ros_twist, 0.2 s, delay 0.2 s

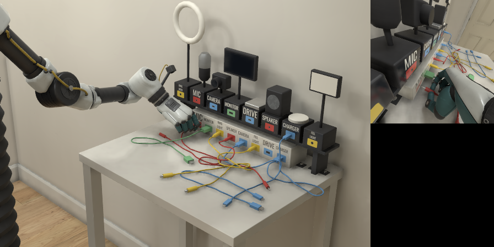R 513 -549 14, 39 -18 -90, -32 -95 5, 0, tips 19 34 106, 20 53 108, 7 45 63, -10 43 56, -22 41 51. Base. Camera -1058 -1269 809, 83 39 -41, 43 -90 1

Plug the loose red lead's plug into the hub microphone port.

twist: {linear: {x: 0.010, y: -0.003, z: 0.001}, angular: {x: -0.01, y: 0.10, z: -0.01}}
gripper: {position: 0.000}
thumb: {thumb_x: 0.000, thumb_y: 0.000, thumb_z: 0.000}
index: {index_x: 0.000, index_y: 0.000, index_z: 0.000}
middle: {middle_x: 0.000, middle_y: 0.000, middle_z: 0.000}
ring: {ring_x: 0.000, ring_y: 0.000, ring_z: 0.000}
little: {little_x: 0.000, little_y: 0.000, little_z: 0.000}
cmd_vel: {linear: {x: 0.000, y: 0.000}, angular: {z: 0.00}}
